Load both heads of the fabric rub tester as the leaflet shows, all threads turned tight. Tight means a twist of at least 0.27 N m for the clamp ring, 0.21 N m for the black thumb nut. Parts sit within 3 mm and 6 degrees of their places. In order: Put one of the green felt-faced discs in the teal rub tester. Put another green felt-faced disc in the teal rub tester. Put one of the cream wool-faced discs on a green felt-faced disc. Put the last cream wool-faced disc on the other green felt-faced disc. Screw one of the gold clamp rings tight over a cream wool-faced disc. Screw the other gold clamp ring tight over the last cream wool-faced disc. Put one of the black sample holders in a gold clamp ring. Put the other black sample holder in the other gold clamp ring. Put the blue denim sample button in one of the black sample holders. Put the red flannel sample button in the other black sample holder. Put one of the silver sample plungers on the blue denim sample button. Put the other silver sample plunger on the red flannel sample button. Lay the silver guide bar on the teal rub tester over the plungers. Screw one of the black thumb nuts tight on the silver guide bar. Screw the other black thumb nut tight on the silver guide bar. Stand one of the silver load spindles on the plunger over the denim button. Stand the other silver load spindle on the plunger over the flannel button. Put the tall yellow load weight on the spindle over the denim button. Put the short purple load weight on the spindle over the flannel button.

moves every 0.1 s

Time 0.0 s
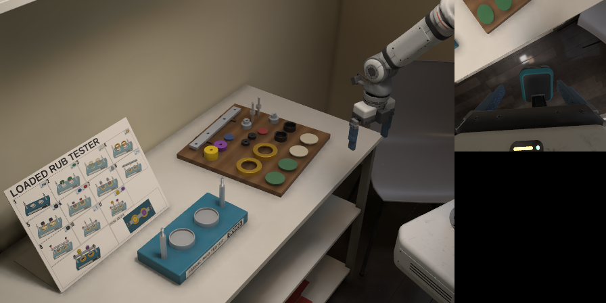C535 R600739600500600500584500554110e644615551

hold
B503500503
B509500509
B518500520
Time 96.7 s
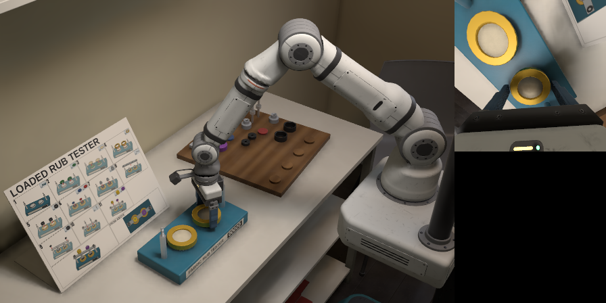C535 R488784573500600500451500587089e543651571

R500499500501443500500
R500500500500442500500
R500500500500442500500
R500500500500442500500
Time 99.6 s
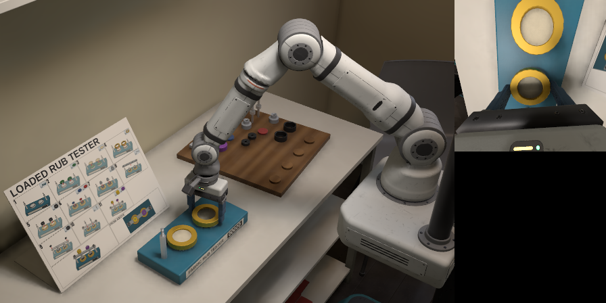C535 R488784573500600500414500551081e543651571

R501499500500557500500
R501499500500558500500
R501499500500558500500
R501499500500558500500
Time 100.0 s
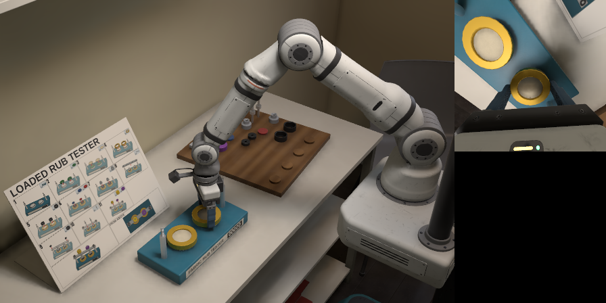C535 R488784573500600500479500598081e543651571

R501499500500558500500
R501499500500558500500
R501499500500558500500
R501499500500558500500
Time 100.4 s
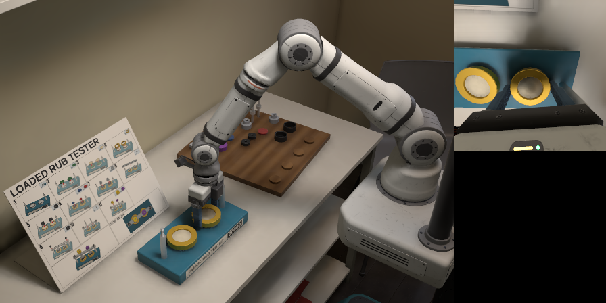C535 R488784573500600500558500582081e543651571

R501499500500558500500
R501499500500558501500
R501499500500557501500
R501499500499557501500
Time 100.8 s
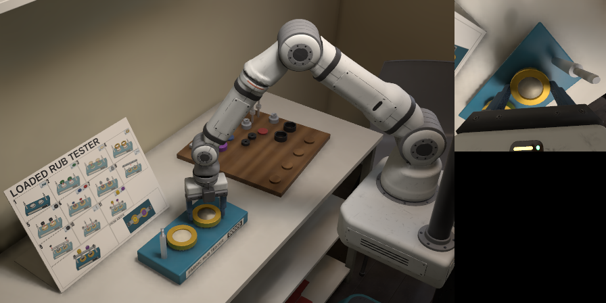C535 R488784573500600501599499514081e543651571

R501500500499558501500
R501500500500558501500
R501500500500558501500
R501500500500558501500
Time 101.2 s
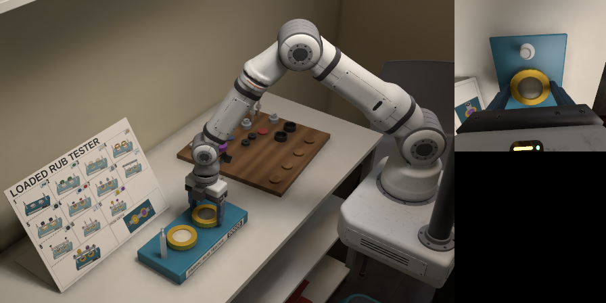C535 R488784573500600500577500437081e543651571

R501500500500558501500
R501500500500558500500
R501499500500546500500
R501499500500524500500
